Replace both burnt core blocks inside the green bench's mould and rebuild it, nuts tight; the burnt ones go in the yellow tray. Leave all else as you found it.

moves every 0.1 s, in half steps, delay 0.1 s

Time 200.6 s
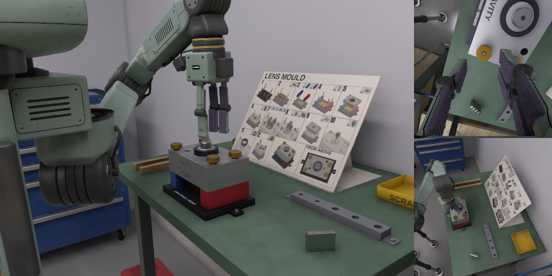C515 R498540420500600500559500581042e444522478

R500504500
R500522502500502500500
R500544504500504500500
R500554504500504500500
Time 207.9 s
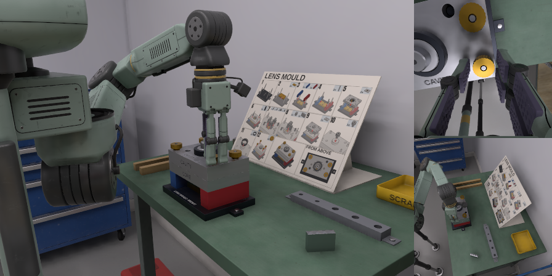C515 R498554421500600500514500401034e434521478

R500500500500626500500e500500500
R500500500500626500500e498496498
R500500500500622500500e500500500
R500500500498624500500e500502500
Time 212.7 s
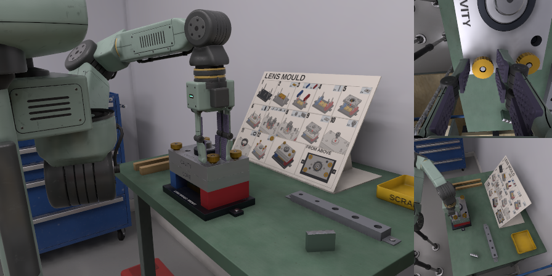C515 R498553421500600500591500541034e425509471

R500500500498610500500e557578546
R500502500498622500500e551568536
R500502500500624500500e527530514
R500500498502626500500e510506503
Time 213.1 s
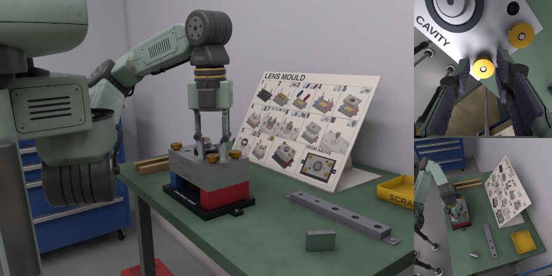C515 R498554421500600500592500460034e433521477

R500500498500626500500e502500500
R500500500500622500500e502502502
R500500502500624500500e498500500
R500500500500626500500e498496498
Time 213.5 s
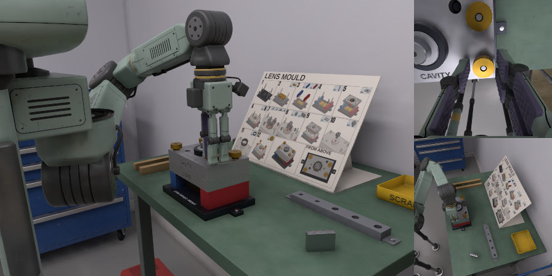C515 R498553421500600500525500403034e434521478

R500500500498626500500e500502500
R500500500498626500500e498500500
R500500500500624500500e502502502
R500500500500626500500e500496498
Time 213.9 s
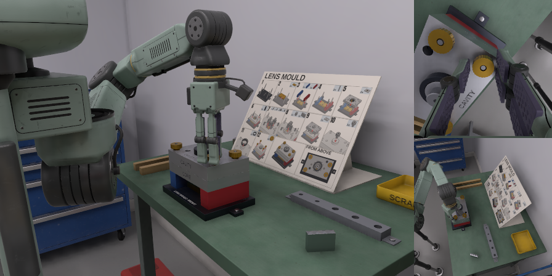C515 R498554421500600500440500420034e434521478

R500500500500626500500e500500500
R500500500500624500500e500500500
R500500500500626500500e502502502
R500500500498626500500e500500500
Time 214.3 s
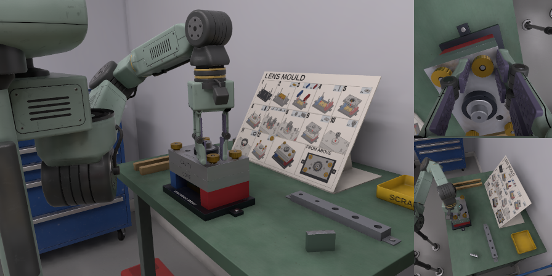C515 R498553421500600500400500498034e434521478

R500500500498624500500e502502500
R500500500500622500500e502502500
R500500500500626500500e498496498
R500500500500626500500e500500500
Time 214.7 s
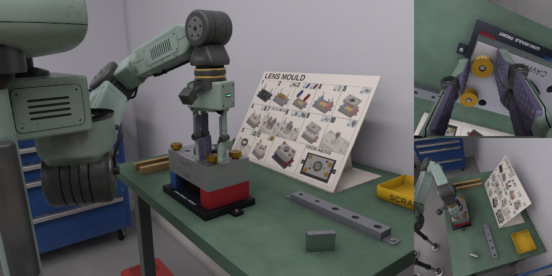C515 R498554421500600500436500577034e434522478

R500500500500596500489e502500500
R500500500500550500500
R500500500500514500500
hold
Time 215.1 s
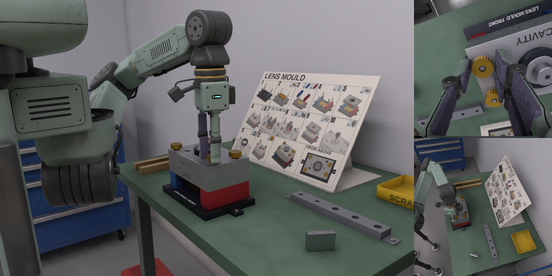C515 R498554421500600500476500597027e435522478

hold
R500500502500500500494
R500500502500472500500
R500500502500424500500e458446473
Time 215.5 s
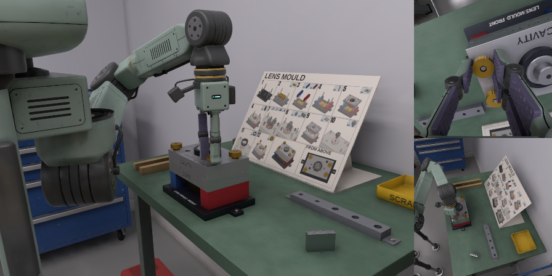C515 R498554421500600500469500595026e434521477

R500500502500390500500
R500500502502378500500e457444467
R500500502502372502500e483476485
R498500502500372502500e496492494
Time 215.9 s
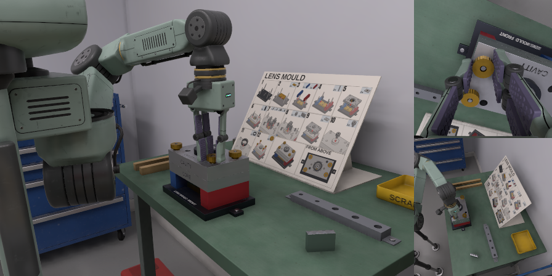C515 R498554421500600500409500542026e426511472

R498500502500372500500e498498498
R498500502502374500500e498494496
R498500502502376502500e500496498
R498500502500374502500e502504502
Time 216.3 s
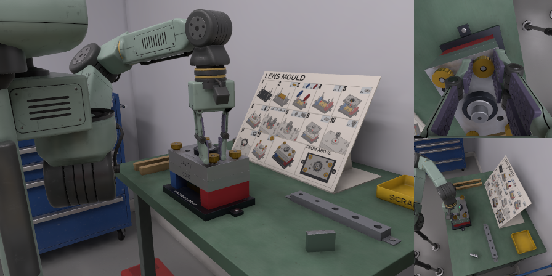C515 R499553421500600500411500455026e425510471

R498500502500372500500e498500498
R498500500502372500500e498498498
R498500500502374502500e504502502
R498500500500374502500e500500500
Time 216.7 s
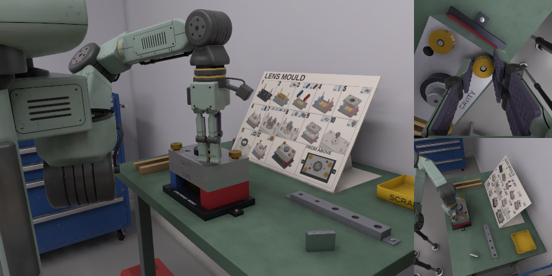C515 R498553421500600500480500402026e426510471

R498500500500372500500e498500500
R498500500500374500500e500502502
R498500500500376500500e498498498
R500500500500376500500e500498498
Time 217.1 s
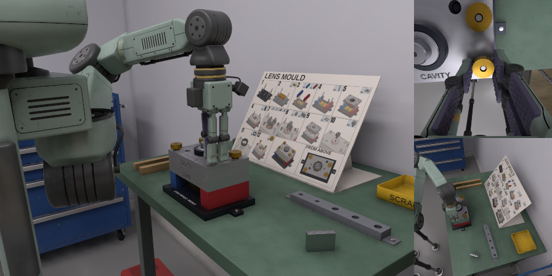C515 R498553421500600500565500424026e425510471

R500500500500376500500e502504502
R500500500500376502500e502498500
R500500500500376502500e500496498
R500500500502376500500e485476483
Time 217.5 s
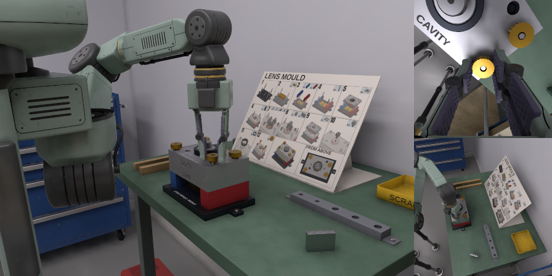C515 R498553421500600500600500504026e425510471

R500500500502404500500e485474481
R500500500500448500500
hold
hold
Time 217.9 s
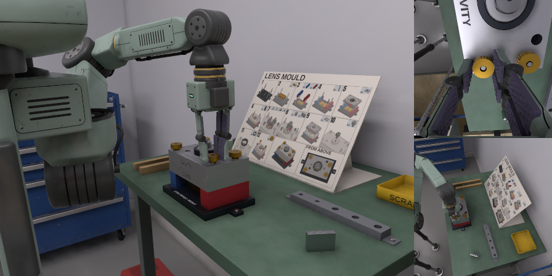C515 R498553421500600500588500547026e422506469

R500500500500500500510
R500500502500500500508
hold
R500500500
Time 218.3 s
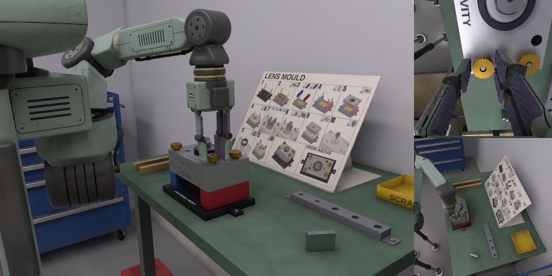C515 R498553421500600500588500547034e422506469

R500500498500510500500
R500500500500550500500
R500500500500596500500e549564543
R502500500500620500500
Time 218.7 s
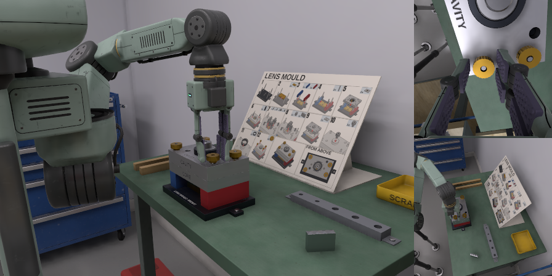C515 R498553421500600500599500514034e427513473

R502500500500624500500e552560532
R500500500500626500500e529532516
R498500500500626500500e510508503
R500502500500622500500e504502500
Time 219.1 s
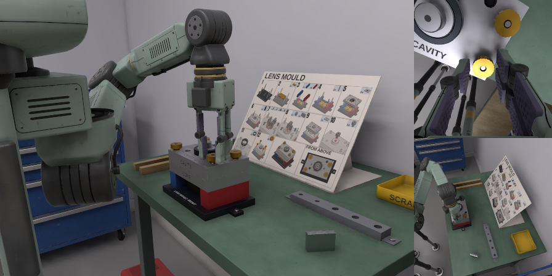C515 R498553421500600499573499432034e434521478

R500502500500626500500e500498498
R500500500500624500500e500496498
R500498500500624500500e500498500
R500500500500626500500e502502502
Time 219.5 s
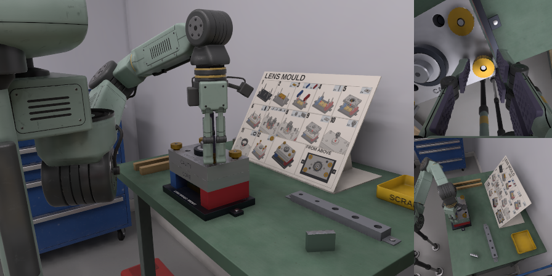C515 R498553421500600500491500400034e434521478

R500500500500624500500e502502502
R500500500500624500500e498498500
R500500500498624500500e498498498
R500500500498624500500e498500500
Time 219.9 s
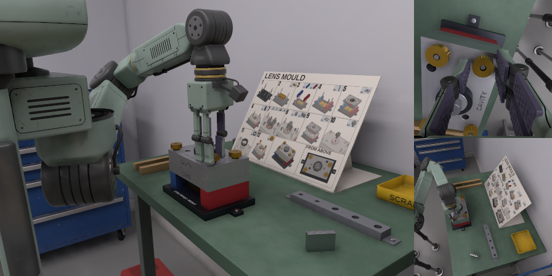C515 R498553421500600500417500444034e434521478

R500500500500626500500e502502502
R500500500500626500500e502502502
R500500500500626500500e496496498
R500500500498624500500e498498498
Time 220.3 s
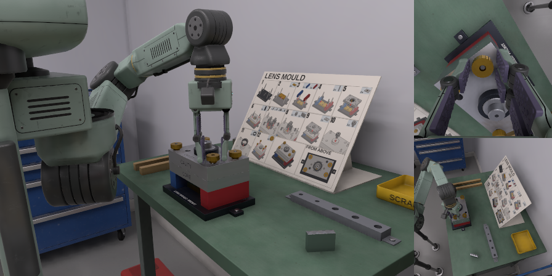C515 R498553421500600500405500531034e434521478

R500500500500624500500e498498500
R500500500500626500500e502504502
R500500500500618500489e504504502
R500500500500576500500
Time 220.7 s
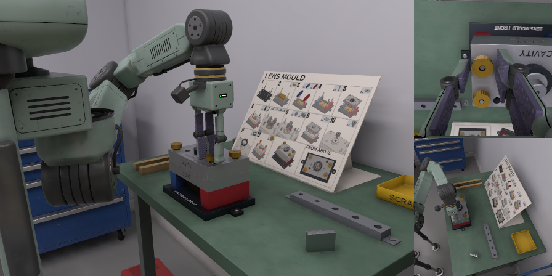C515 R498553421500600500463500593034e435522478

R500500500500530500500e502502502
hold
R498500502500490500494
R498500502500448500500
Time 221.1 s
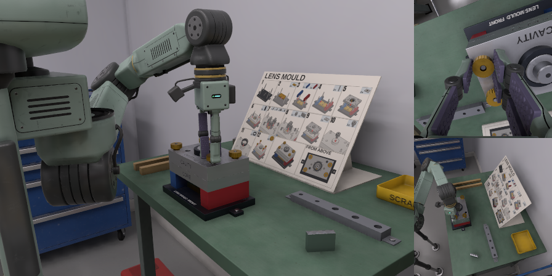C515 R498553421500600500474500597026e435522478

R498500502500404502500e447434466
R498500502500380502500e447430460
R498500502500372500500e462452469
R498500502502374500500e487482489
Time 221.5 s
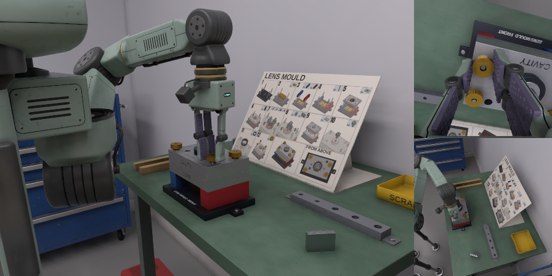C515 R498553421500600499414500552026e426511472

R498500500502372502500e502498500
R498500500500372502500e500500500
R498500500500374500500e500498498
R498500500500374500500e502504502
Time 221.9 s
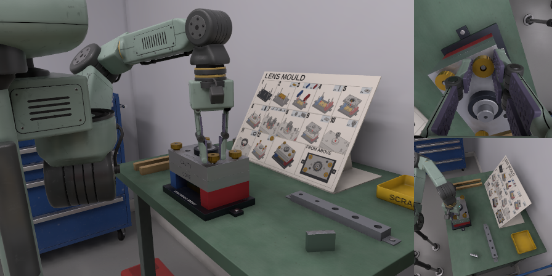C515 R498553421500600500406500465026e425510471

R498500500500372502500e500498498
R498500500500374502500e500498498
R500500500500372500500e500500500
R500500500500372500500e498498500
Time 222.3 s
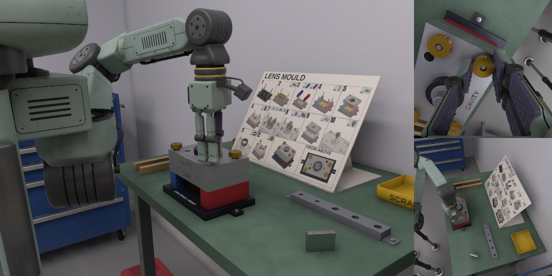C515 R498553421500600500471500404026e425510471

R500500500500376500500e500500500
R500500500500374500500e500502500
R500500500500378500500e498498498
R500500500500374500500e500500500
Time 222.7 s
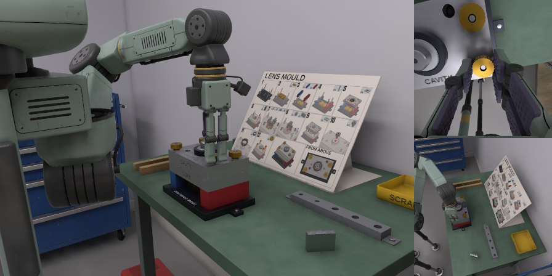C515 R498553421500600500556500417026e425510471

R500500500500374500500e498498498
R500500500500376502500e500498498
R500500500500374502500e500494496
R500500502502376502500e498492496
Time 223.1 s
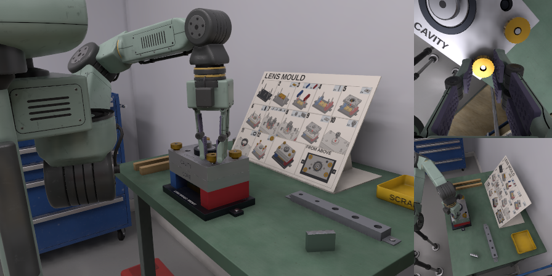C515 R498553421500600499600500493026e425509471

R500500502502384502500e489480487
R500500502502426500500e491484489
R500500502500472500500
hold
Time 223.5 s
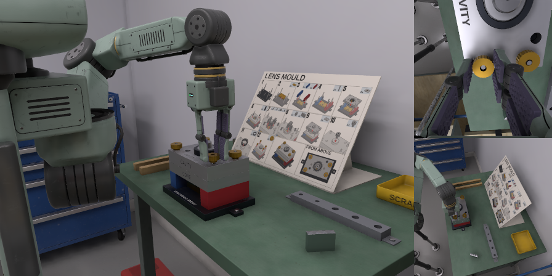C515 R498553421500600500589500547026e423507469

hold
R500500502500500500510
R500500502500500500508
hold
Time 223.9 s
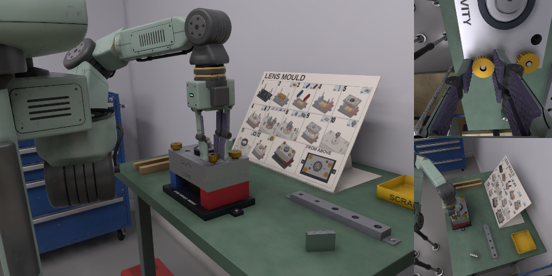C515 R498553421500600500588500547031e423507469

hold
R500500500502528500500
R500500500500576500500
R500500500500612500500e557574546
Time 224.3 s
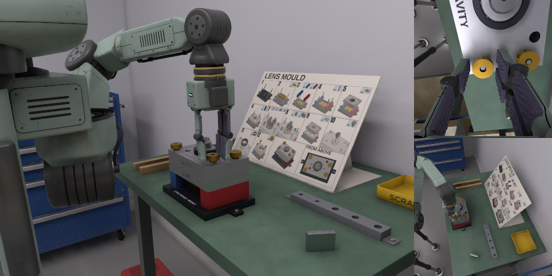C515 R498553421501600500597500524034e426511472

R500502500500622502500e559572540
R500502498500622500500e533536518
R500500498500626500500e515514507
R500500500500624500500e502498500
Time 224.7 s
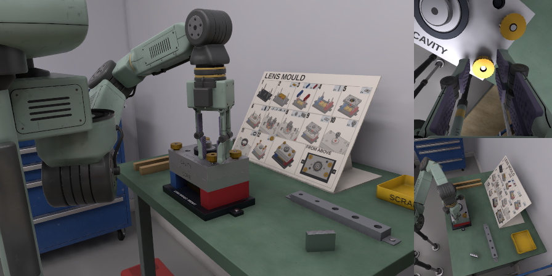C515 R498553421500600500580500439034e434521477

R500500500500622500500e504504502
R500500500500626500500e500500500
R500500500500626500500e496496498
R500500502500626500500e500498498
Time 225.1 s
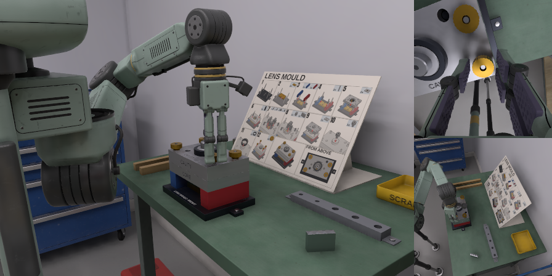C515 R498553421500600500503500400034e434521477

R500500500500626500500e500500500
R500500500500626500500e498496498
R500500500500626500500e500498500
R500500500498624500500e500500500
